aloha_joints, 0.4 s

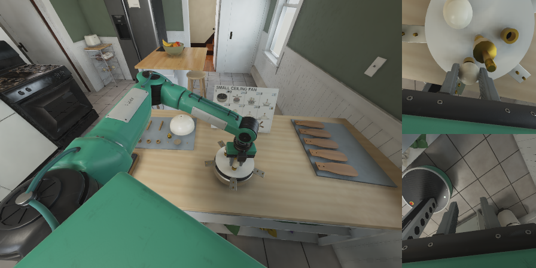R joints 92 122 -79 130 -83 100 10, 241 -564 300, 0 0 -100, -2 -100 0, 38. L joints 92 29 -105 112 86 -76 -68, 494 70 152, 0 0 -100, 48 -88 0, 34. Torso joints 744. Base. Head 30 45. Camera 124 38 677, 61 35 -71, 50 -87 0
[1.605, 0.502, -1.836, 1.951, 1.503, -1.329, -1.188, 0.31, 1.604, 2.128, -1.376, 2.277, -1.441, 1.744, 0.178, 0.34, 0.744, 0.000, 0.000, 0.000, 0.522, 0.786]

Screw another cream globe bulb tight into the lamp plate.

[1.621, 0.498, -1.856, 1.955, 1.511, -1.313, -2.030, 0.27, 1.604, 2.130, -1.377, 2.279, -1.442, 1.743, 0.178, 0.34, 0.745, 0.000, 0.000, 0.000, 0.522, 0.786]
